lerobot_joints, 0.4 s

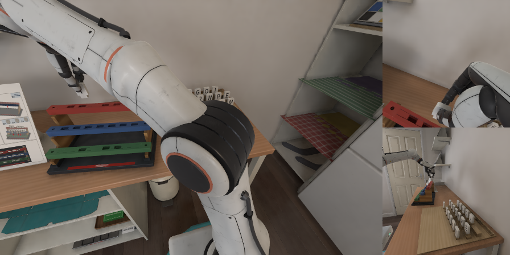R joints -44 13 62 -51 81 33, 598 407 260, 15 20 -97, 98 -12 12, 0, tips 21 53 176, 23 82 178, 9 63 92, -15 60 82, -31 59 74. Torso joints 284. Base. Camera 23 138 498, 73 -18 -66, -23 -97 0
{"j1.pos": -43.7, "j2.pos": 13.4, "j3.pos": 61.6, "j4.pos": -50.5, "j5.pos": 80.7, "j6.pos": 33.1, "grip.pos": 0, "thumb_x.pos": 20.9, "thumb_y.pos": 52.7, "thumb_z.pos": 176.4, "index_x.pos": 22.6, "index_y.pos": 81.8, "index_z.pos": 177.6, "middle_x.pos": 9.1, "middle_y.pos": 63.3, "middle_z.pos": 91.8, "ring_x.pos": -14.6, "ring_y.pos": 59.6, "ring_z.pos": 81.9, "little_x.pos": -31.0, "little_y.pos": 58.7, "little_z.pos": 74.2, "t1.pos": 284.3, "forward.pos": 0.0, "left.pos": 0.0, "turn_left.pos": 0.0}

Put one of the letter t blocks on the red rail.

{"j1.pos": -48.5, "j2.pos": 18.9, "j3.pos": 56.2, "j4.pos": -54.2, "j5.pos": 83.8, "j6.pos": 36.7, "grip.pos": 0, "thumb_x.pos": 21.5, "thumb_y.pos": 58.5, "thumb_z.pos": 174.7, "index_x.pos": 23.0, "index_y.pos": 76.4, "index_z.pos": 175.9, "middle_x.pos": 9.0, "middle_y.pos": 63.2, "middle_z.pos": 91.5, "ring_x.pos": -14.9, "ring_y.pos": 60.0, "ring_z.pos": 81.8, "little_x.pos": -30.0, "little_y.pos": 57.8, "little_z.pos": 74.9, "t1.pos": 284.3, "forward.pos": 0.0, "left.pos": 0.0, "turn_left.pos": 0.0}
